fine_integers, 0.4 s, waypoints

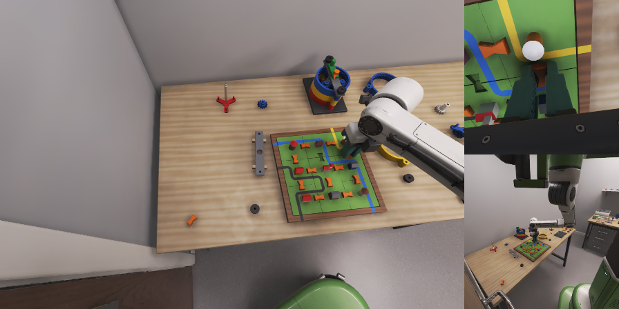R 576 -282 32, -6 3 -100, -40 -91 0, 15. Base. Head -30 65. Camera 495 165 646, 37 -21 -91, -50 -87 0
57554,-28211,3233,-30556,6457,1024,1503,0,0,0,-5237,11349

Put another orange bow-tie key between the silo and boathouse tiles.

57608,-28113,3246,-30553,6458,1022,3024,13,6,-1,-5254,11331
